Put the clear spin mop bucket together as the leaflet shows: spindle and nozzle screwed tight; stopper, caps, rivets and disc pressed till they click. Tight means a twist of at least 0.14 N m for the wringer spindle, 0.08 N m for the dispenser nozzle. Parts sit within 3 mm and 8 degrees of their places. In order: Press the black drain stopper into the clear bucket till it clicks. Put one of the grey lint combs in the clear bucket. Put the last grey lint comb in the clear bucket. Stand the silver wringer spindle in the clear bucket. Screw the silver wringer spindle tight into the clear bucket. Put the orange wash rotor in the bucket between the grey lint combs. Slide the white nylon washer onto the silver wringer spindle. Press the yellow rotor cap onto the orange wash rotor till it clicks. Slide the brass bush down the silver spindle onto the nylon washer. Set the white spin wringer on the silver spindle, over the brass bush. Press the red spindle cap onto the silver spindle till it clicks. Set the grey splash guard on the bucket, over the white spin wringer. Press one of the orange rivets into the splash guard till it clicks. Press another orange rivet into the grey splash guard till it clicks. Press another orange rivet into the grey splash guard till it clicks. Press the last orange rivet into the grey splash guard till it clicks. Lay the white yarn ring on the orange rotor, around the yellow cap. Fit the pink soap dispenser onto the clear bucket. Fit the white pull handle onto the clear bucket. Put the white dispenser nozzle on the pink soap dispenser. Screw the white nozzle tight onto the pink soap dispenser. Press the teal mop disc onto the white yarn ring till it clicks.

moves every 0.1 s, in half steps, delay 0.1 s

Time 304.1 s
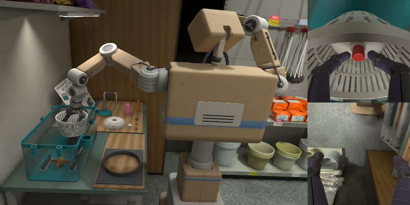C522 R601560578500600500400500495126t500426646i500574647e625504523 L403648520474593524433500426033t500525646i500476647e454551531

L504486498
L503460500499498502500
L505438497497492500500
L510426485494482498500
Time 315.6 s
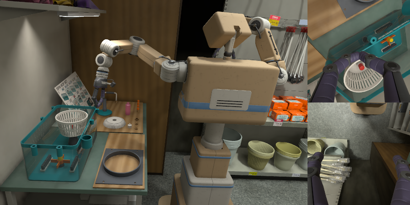C522 R626561623500600500400500495126t500426646i500574647e650504569 L439617518490596473465471411000t500507644i500497644e482543576

L474494525500538500500t500493495i500513492e508482499
L474494525502538501500t500505502i500494503e506486499
L471494526502538501500t500505502e503494500
L471496526500538500500t500505502
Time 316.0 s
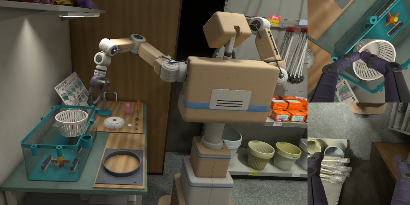C522 R626560623500600500400500494126t500426646i500574647e650504569 L432616525483596478439472426000t500510645i500495645e483540576

L473498527500536500500t500501500i500498501
L472504528502526501500t500499500
L470512527502518501500t500503500i500499500
L476522519t500490494i500519489
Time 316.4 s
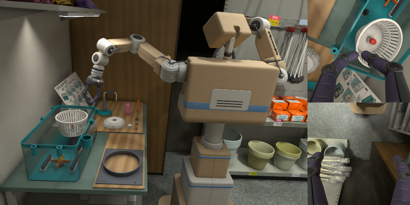C522 R626560623500600500400500494126t500426646i500574647e650504569 L425617531478596482424472441004t500512645i500492647e483541575

L488530511t500476486i500536474
L496520505t500468479i500543462
Lt500476485i500533473
Lt500483490i500526481
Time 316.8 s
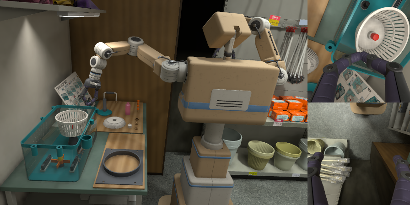C522 R626561623500600500400500494126t500426646i500574647e650504569 L422622534478596483423472443000t500509643i500499643e481544575

Lt500489494i500518488
Lt500496497i500510494
Lt500502500i500500499
Lt500506501i500494502
hold
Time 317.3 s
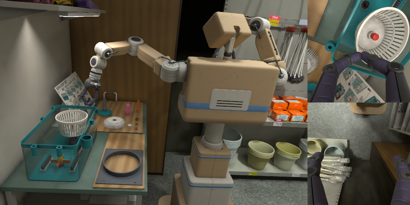C522 R626560623500600500400500495126t500426646i500574647e650504569 L422622534478596483423472443000t500511643i500498643e481544575

Li500496502
Lt500486494i500519489
Lt500473485i500536473
Lt500470481i500539466
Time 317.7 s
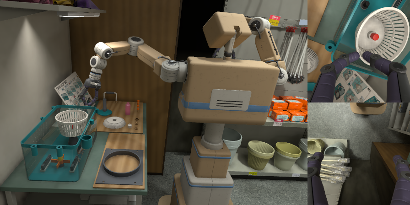C522 R626561623500600500400500495126t500426646i500574647e650504569 L422622534478596483423472443000t500512643i500497643e481544575

Lt500478487i500530476
Lt500485491i500523484
Lt500491495i500515491
Lt500498498i500506496
Lt500504501i500497502
Lt500507502i500492504
hold
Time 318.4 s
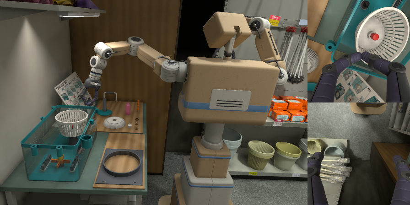C522 R626561623500600500400500495126t500426646i500574647e650504569 L422622534478596483423472443000t500512642i500499642e481544575

Lt500495498i500506496
Lt500478490i500528481
Lt500468480i500541464
Lt500475485i500532473
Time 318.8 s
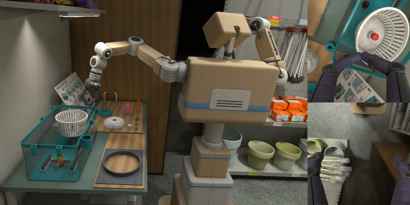C522 R626561623500600500400500495126t500426646i500574647e650504569 L422622534478596483423472443000t500510642i500500641e481544575

Lt500482489i500525481
Lt500488493i500518488
Lt500495497i500510494
Lt500501500i500501500
Lt500507502i500491504
Lt500507502
Lt500504501i500495502
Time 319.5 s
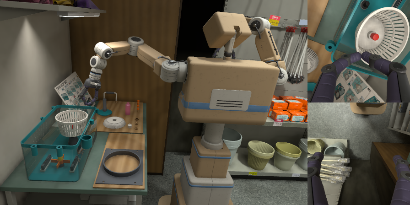C522 R626561623500600500400500495126t500426646i500574647e650504569 L422622534478596483423472443003t500515643i500496643e481544575

Lt500486494i500520488
Lt500471484i500537471
Lt500470481i500539466
Lt500478487i500529477
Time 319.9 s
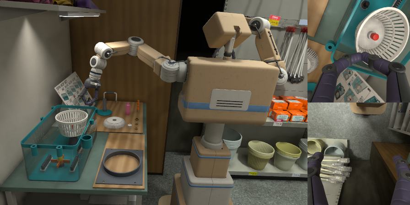C522 R626561623500600500400500495126t500426646i500574647e650504569 L422622534478596483423472443000t500511641i500500641e481544575

Lt500485492i500522486
Lt500491496i500514492
Lt500497499i500506498
Lt500504501i500497502
Lt500507502i500491504
Lt500506502
Lt500496499i500505498
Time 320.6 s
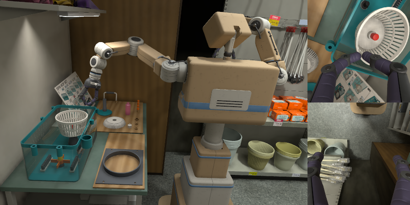C522 R626561623500600500400500495126t500426646i500574647e650504569 L422622534478596483423472443001t500514642i500497643e481544575

Lt500479490i500528482
Lt500468480i500541464
Lt500473482i500535468
Lt500480488i500528478
Lt500486492i500521485
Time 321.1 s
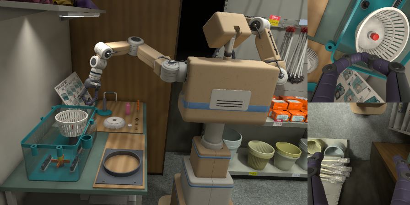C522 R626561623500600500400500495126t500426646i500574647e650504569 L422622534478596483423472443000t500510641i500500641e481544575

Lt500492496i500513492
Lt500499499i500504498
Lt500505502i500495503
Lt500508503i500491505
hold
Lt500488495i500515491
Lt500472485i500536472
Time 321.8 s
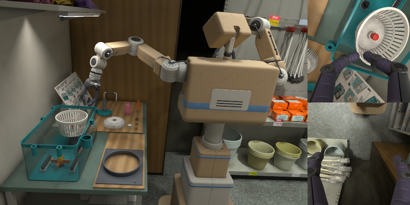C522 R626561623500600500400500495126t500426646i500574647e650504569 L422622534478596483423472443009t500518644i500492645e481544575

Lt500468480i500540464
Lt500477485i500531473
Lt500483490i500524482
Lt500489494i500517489
Lt500496498i500509495
Lt500502500i500501500
Lt500508503i500491505
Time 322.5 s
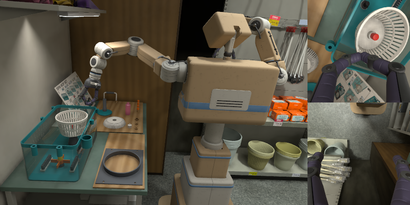C522 R626561623500600500400500495126t500426646i500574647e650504569 L422622534478596483423472443000t500510641i500499641e481544575

hold
Lt500504502i500494503
Lt500485494i500519489
Lt500471485i500537472
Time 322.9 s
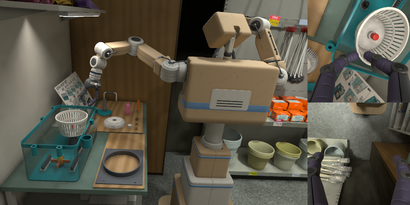C522 R626561623500600500400500495126t500426646i500574647e650504569 L422622534478596483423472443009t500518644i500492645e481544575

Lt500469481i500540465
Lt500476485i500532473
Lt500483490i500526481
Lt500489494i500518488
Lt500495497i500510494
Lt500502500i500501500
Lt500508502i500492504
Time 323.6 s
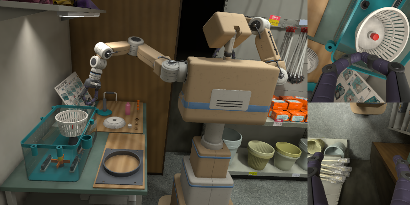C522 R626561623500600500400500495126t500426646i500574647e650504569 L422622534478596483423472443000t500510641i500499642e481544575

Li500492504
Lt500503502i500495503
Lt500485495i500519489
Lt500471485i500537472
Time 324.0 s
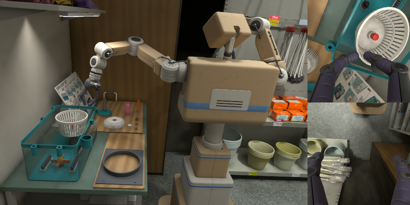C522 R626561623500600500400500495126t500426646i500574647e650504569 L422622534478596483423472443008t500517643i500492645e481544575

Lt500469481i500540465
Lt500476485i500533473
Lt500482489i500526480
Lt500488493i500519488
Lt500495497i500510494
Lt500501500i500501500
Lt500507502i500492504
Lt500507502i500492504
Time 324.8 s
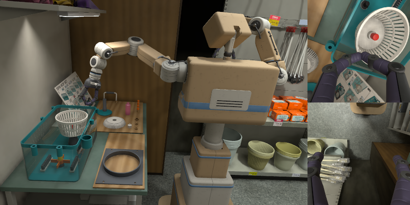C522 R626561623500600500400500495126t500426646i500574647e650504569 L422622534478596483423472443000t500511642i500499642e481544575

hold
Lt500487494i500518489
Lt500472485i500536472
Lt500468481i500540465
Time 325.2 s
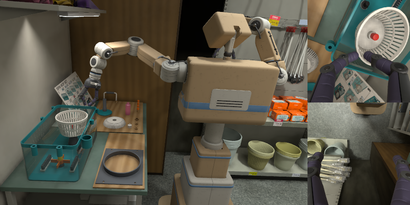C522 R626561623500600500400500495126t500426646i500574647e650504569 L422622534478596483423472443003t500515643i500496644e481544575

Lt500477486i500531475
Lt500483490i500524482
Lt500489494i500517489
L512496489500494500500t500492495i500513491
L530494473500480500500t500501499i500500499
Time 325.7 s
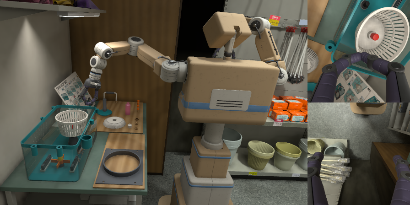C522 R626561623500600500400500495126t500426646i500574647e650504569 L422622534478596483423472443000t500510641i500499641e481544575

L551496454500466500500t500512503i500482505
L568500437500452500500t500516504i500475507
L577506429500442500500t500512504i500479506
L581508424500438500500t500504502i500490502
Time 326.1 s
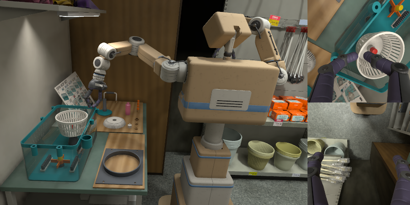C522 R626561623500600500400500494126t500426646i500574647e650504569 L431622525482596478438472427017t500520644i500486645e482543576

L582512422500438500500t500499501i500499500
L582518422500438500500t500497500
L578530427498438499500i500502499
L571546432498438499500t500498500i500502499
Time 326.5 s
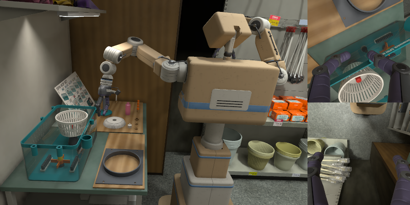C522 R626561623500600500400500495126t500426646i500574647e650504569 L448625510492596473476472407030t500524646i500477647e479544573

L561564439498438499500t500498501i500502500
L551580451500438500500i500502500
L536592465500440500500
L525598476500440500500t500499500
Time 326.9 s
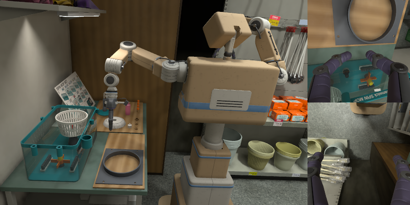C522 R626561623500600500400500495126t500426646i500574647e650504569 L462639497505596472519472406025t500521646i500479647e471551565

L514592486500448500500i500501500
L508580491500460500500
L503554497499476502500t500499500i500501500
L503524500i500501500
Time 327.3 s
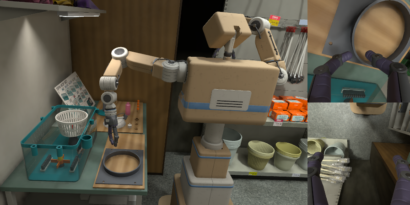C522 R626561623500600500400500495126t500426646i500574647e650504569 L465659494516596477552472420024t500520646i500480647e463559553

L503504500
hold
hold
L501512498
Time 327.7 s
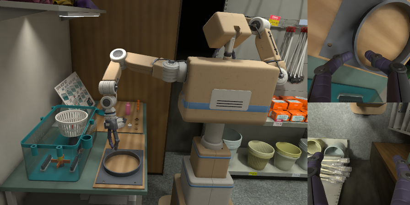C522 R626561623500600500400500495126t500426646i500574647e650504569 L465662494516596477556471422022t500520646i500481647e463560551

L503526500502498501500
L503532500
L503528500
L501520498
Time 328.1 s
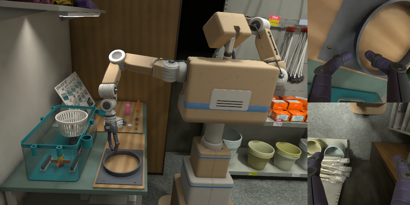C522 R626561623500600500400500494126t500426646i500574647e650504569 L465667494516596477557472423022t500520646i500481647e462562549

L501512498500500500500
hold
hold
hold
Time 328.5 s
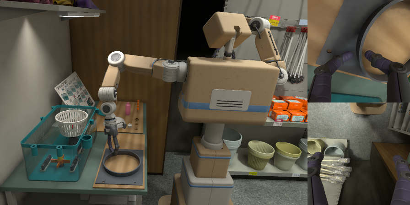C522 R626561623500600500400500495126t500426646i500574647e650504569 L465671494516596477557472423022t500520646i500481647e461563547

hold
hold
L503498500
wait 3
Lt500494500i500505500
hold
Lt500494500i500505500
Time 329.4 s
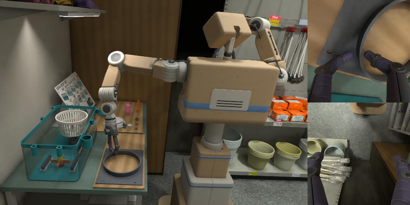C522 R626561623500600500400500495126t500426646i500574647e650504569 L466671494516596477557472423017t500517646i500483647e461563547

Lt500494500i500505500
Lt500494500i500505500
Lt500494500i500505500
Lt500500499i500505500
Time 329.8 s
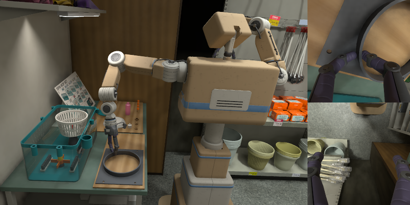C522 R626561623500600500400500495126t500426646i500574647e650504569 L466671494516596477557472423005t500510647i500489647e461563547

Li500505500
Lt500491496i500509496
Lt500476488i500527483
Lt500465478i500540467
Lt500464475i500545461
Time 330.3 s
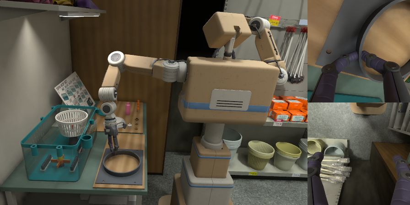C522 R626561623500600500400500495126t500426646i500574647e650504569 L465671494516596477557472423000t500509646i500493646e461563547

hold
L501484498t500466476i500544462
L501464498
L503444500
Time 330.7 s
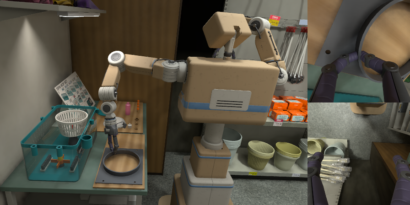C522 R626561623500600500400500495126t500426646i500574647e650504569 L465669495516596478557473422000t500507645i500494646e461563548

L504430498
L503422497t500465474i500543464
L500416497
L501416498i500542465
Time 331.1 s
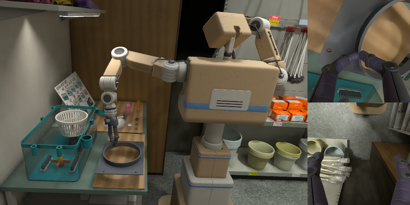C522 R626561623500600500400500495126t500426646i500574647e650504569 L465655495516596477557473422000t500508646i500495644e464557554

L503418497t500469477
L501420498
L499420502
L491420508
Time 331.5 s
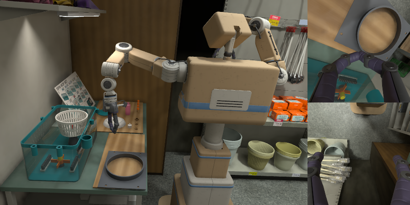C522 R626561623500600500400500495126t500426646i500574647e650504569 L465640495516596477557472423000t500505645i500497643e467551558

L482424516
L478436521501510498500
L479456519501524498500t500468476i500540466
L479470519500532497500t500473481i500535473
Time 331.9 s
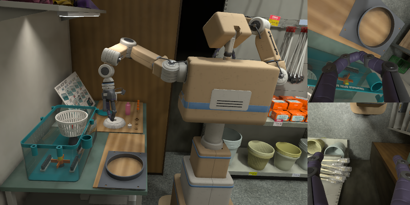C522 R626561623500600500400500495126t500426646i500574647e650504569 L461623499515596477553472420000t500505645i500496644e471545563

L477478522500536500500t500479486i500528481
L475480524500538500500t500485490i500520487
L475484524500536500500t500491494i500511494e522486521
L473486524500538500500t500497498i500501499e522482518
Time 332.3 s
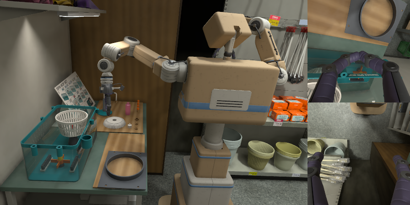C522 R626561623500600500400500494126t500426646i500574647e650504569 L456619503510596473533472410000t500506645i500496644e475543568

L474490525502538501500t500502500i500495502
L474490525502536501500t500504501i500494503
L473492527500536500500t500503501i500495503
L473492527500538500500i500498502
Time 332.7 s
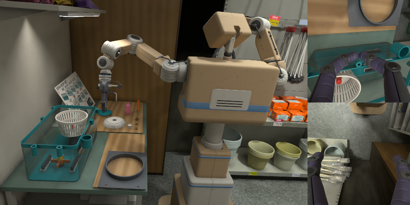C522 R626561623500600500400500495126t500426646i500574647e650504569 L449617509501596472504472404002t500510645i500491646e479541571

L474492525500538500500i500501501
L471492526502538501500t500499500i500503500
L471494526502536501500t500498500i500504499
L473494524502536501500t500496498i500509496
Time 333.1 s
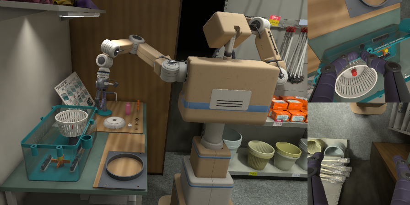C522 R626561623500600500400500495126t500426646i500574647e650504569 L442616515494596473478472407002t500510646i500492647e481541574

L474492525500538500500t500482490i500528482
L474492525500538500500t500471481i500540467
L473492527502538501500t500477485i500533475
L471494526502538501500t500484490i500525483
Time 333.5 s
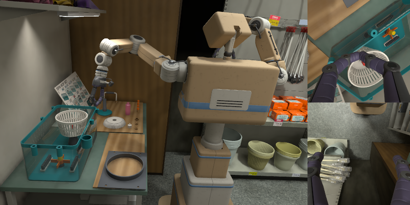C522 R626561623500600500400500495126t500426646i500574647e650504569 L436616521487596476453472416000t500506644i500497644e483541575

L473494524502536501500t500503502i500497503
L473496524502536501500t500504502i500496503
L474498525500536500500t500504502
L471502526500532500500t500501501e501490496
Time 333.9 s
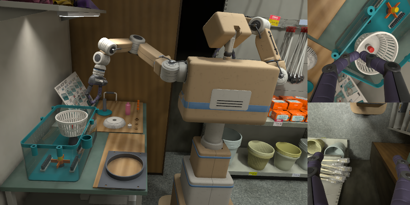C522 R626561623500600500400500495126t500426646i500574647e650504569 L429615527481596480432473432000t500510645i500494647e483541575

L469506529500524503500t500499500e499490494
L474516525502514501500t500498500i500501500e495500496
L483528514t500497500
L492526506t500497500
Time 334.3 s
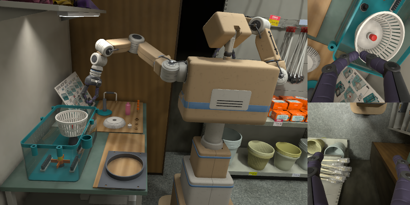C522 R626560623500600500400500494126t500426646i500574647e650504569 L423618533478596484422473443000t500509646i500493647e482540574

L499512502t500501500i500501499
L501500498500500503500t500488493i500521488
Lt500475484i500538473
Lt500472480i500540467
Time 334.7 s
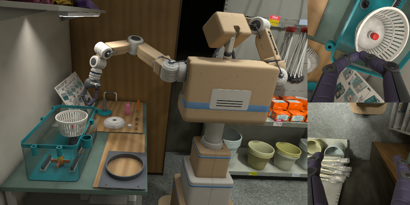C522 R626561623500600500400500495126t500426646i500574647e650504569 L422621533477596484423472443000t500507645i500496645e481542574

Lt500478486i500532476 B496500500
Lt500485491i500524484 B484500500
Lt500492495i500515491 B470501500
Lt500499498i500506497 B463501499
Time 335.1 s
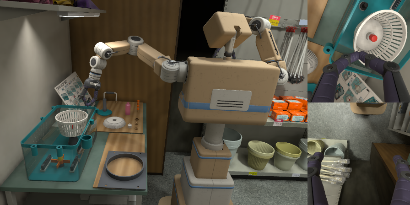C522 R626561620500600499400500494126t500426646i500574647e651504566 L422622530477596483423472443000t500507644i500496645e481542572

L503496490t500502500i500499500 B467501499
Lt500502500 B480501500
hold
Lt500499499i500502499
